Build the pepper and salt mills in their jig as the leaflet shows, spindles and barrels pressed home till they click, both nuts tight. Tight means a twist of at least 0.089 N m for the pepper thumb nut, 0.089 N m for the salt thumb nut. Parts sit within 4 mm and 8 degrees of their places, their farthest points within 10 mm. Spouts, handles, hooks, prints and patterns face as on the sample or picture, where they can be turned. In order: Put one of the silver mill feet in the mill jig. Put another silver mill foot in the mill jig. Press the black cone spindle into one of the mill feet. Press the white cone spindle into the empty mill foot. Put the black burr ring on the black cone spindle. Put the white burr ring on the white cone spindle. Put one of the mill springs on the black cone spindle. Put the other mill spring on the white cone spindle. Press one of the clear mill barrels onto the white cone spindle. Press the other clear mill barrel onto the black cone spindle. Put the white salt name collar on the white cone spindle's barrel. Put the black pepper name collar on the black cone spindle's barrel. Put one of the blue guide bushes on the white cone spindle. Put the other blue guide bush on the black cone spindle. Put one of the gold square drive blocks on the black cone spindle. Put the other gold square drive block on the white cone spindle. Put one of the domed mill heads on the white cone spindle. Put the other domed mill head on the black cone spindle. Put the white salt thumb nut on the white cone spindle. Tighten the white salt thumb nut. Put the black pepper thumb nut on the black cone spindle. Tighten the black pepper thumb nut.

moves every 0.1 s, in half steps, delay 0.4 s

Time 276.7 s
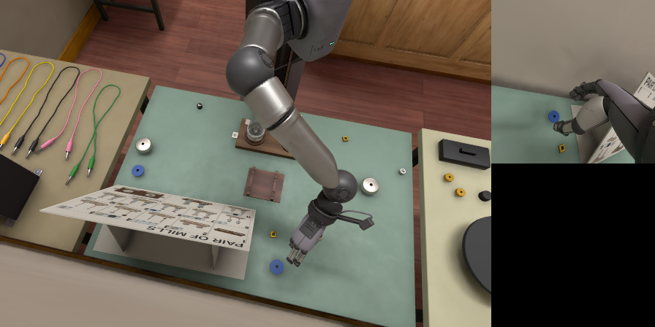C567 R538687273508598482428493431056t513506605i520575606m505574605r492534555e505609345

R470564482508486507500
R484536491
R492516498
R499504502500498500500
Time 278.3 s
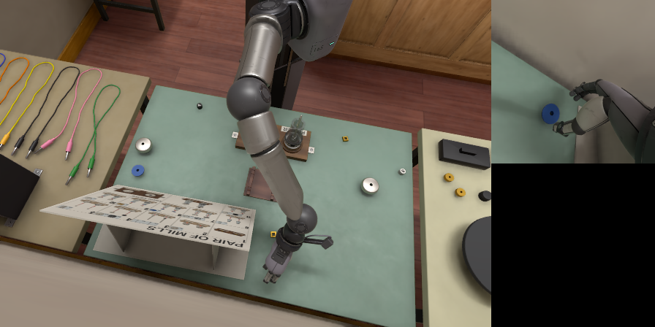C567 R525711267500600500446500416057t512505605i520575606m505575605r492534556e505624341

R503534503
R501520502
hold
hold
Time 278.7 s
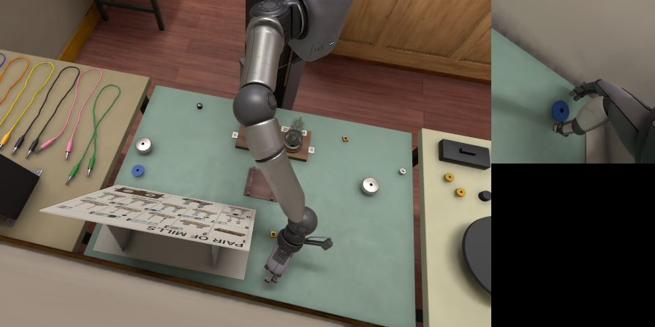C567 R527718268500600500445500416057t513505605i520575606m505575605r492534556e508628339

hold
hold
Rt500504500i500496500m500495500
hold
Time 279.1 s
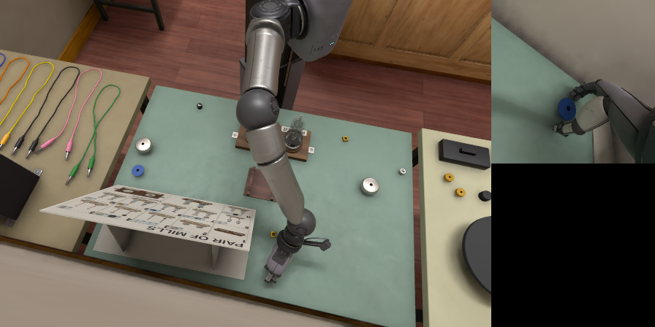C567 R527722268500600500445500416057t512505605i520575606m505575605r492534556e509631339

Rt500504500i500496500m500495500
Rt500504500i500496500m500495500
Rt500504500i500496500m500495500
Rt500504500i500496500m500495500
Rt500504500i500495500m500495500
Rt500504500i500495500m500495500
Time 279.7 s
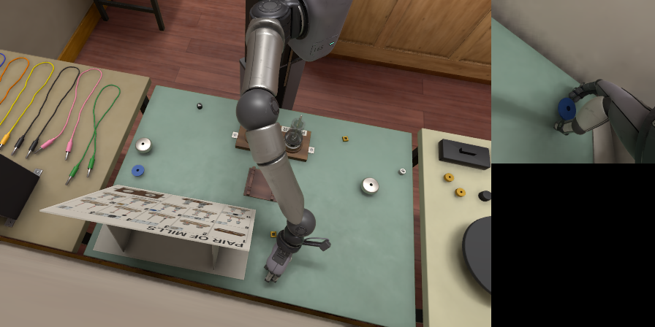C567 R527722268500600500445500416050t513508605i520571606m505570605r492534556e509631339

Rt500504500i500495500m500495500
Rt500499500i500495500m500499500
Ri500494500m500501500
Rt500503499i500499499m500498499
